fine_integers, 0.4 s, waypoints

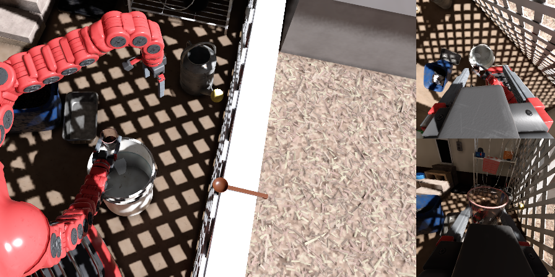R 494 276 595, 64 73 -24, 75 -66 0, 62. L 655 170 1014, 0 0 -100, 0 -100 0, 80. Camera 284 -531 2230, 30 32 -90, 83 -56 8
49394,27607,59467,-19530,-8796,-15192,6226,65458,17019,101426,31391,-5,-26,8000

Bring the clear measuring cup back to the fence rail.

49363,27583,50037,-19528,-8792,-15229,5826,65541,16960,91815,31399,-6,-9,8000
